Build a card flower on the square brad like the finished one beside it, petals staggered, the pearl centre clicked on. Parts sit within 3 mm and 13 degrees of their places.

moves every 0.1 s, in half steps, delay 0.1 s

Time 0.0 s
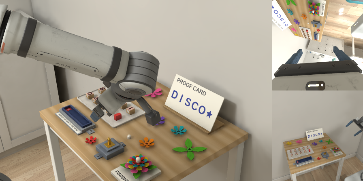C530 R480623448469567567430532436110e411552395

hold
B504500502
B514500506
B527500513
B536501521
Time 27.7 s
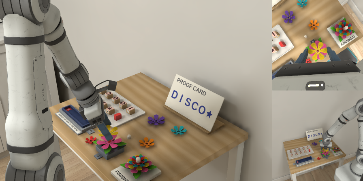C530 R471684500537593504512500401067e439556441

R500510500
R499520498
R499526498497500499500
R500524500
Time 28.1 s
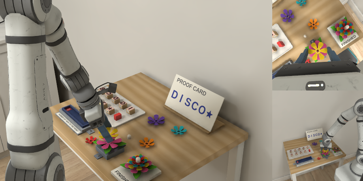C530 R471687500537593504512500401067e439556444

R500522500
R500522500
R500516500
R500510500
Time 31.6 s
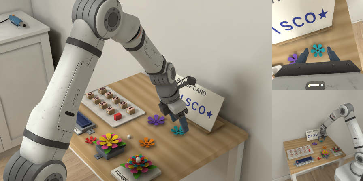C530 R531698523527595513543500410065e474574465

R499518498
R500510500
hold
R500502500
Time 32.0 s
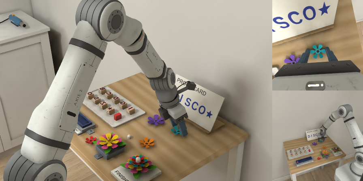C530 R531702523527595513544500410056e475576467

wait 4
R500498500500500500497
hold
hold
hold
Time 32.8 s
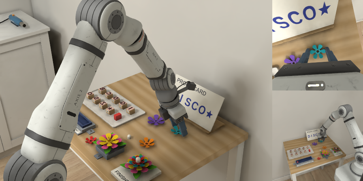C530 R531702523527595513544500410054e475576467

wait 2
R499488498
R495476496500496500500
R475466490500482500500
R453462483500468500500
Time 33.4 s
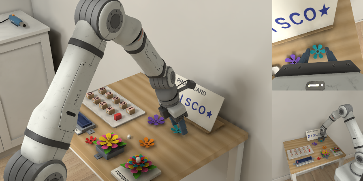C530 R530700523527595513545500410053e475575466

R437464476500462500500
R432470475500460500500
R430476476500460500500
R430478476500458500500
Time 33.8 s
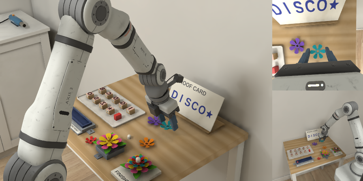C530 R519693519523595519565500424053e467567458

R430478474500458500500
R430480474498460501500
R429482475498460501500
R429484475498458501500
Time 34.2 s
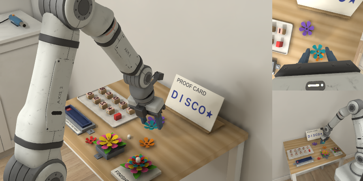C530 R504688514516595525585500447053e459561450

R429484475500458500500
R429486475500460500500
R428488473500460500500
R428490473498458501500
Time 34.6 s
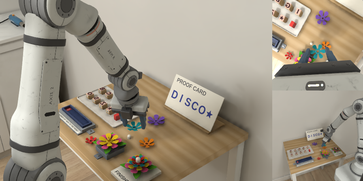C530 R489685509509595529596499473053e451557442

R428494473498458501500
R432498475498460501500
R445500481501470502500
R464502488501480502500
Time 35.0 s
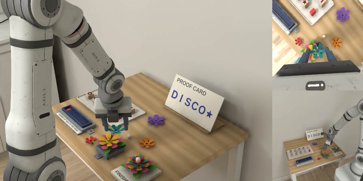C530 R474684503500596529600499503053e445555435

R481502493500490500500
R494500499498496501500
hold
hold
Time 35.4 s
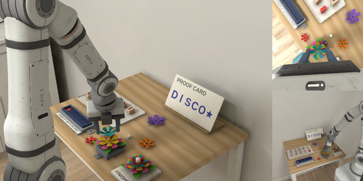C530 R469684502497596529599500512053e444554433

R500500500
hold
R500506500
R502514499
R501522497
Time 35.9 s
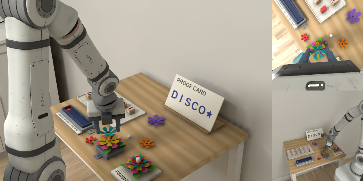C530 R469684502496596529599500512053e444554434

R499526498500498500500
R500522500
R500516500
R500510500
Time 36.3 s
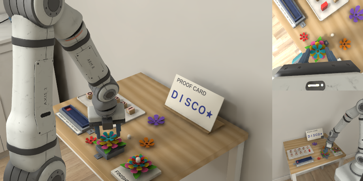C530 R469689501496596529599500513053e447556438

R500508500
hold
hold
hold
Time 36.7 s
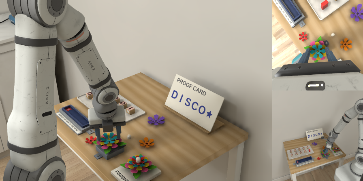C530 R470691502496596529599500513053e448556440

R499500498500500500510
hold
R500500500
hold
